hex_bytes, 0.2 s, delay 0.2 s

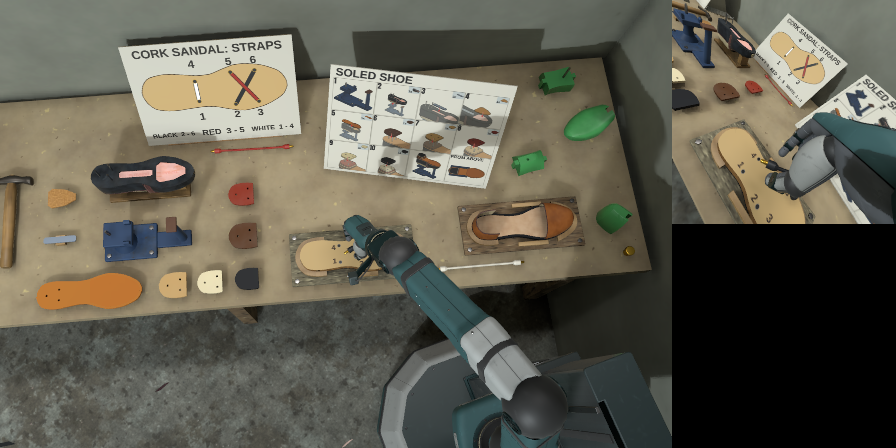R 42 1337 337, -10 99 -12, -41 7 91, 17, tips 15 25 125, 15 70 126, 6 43 74. Base. Camera 1482, 0 96 28, 100 0 0

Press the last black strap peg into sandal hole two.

805802801800800800D38800800800800800800800800800800800800
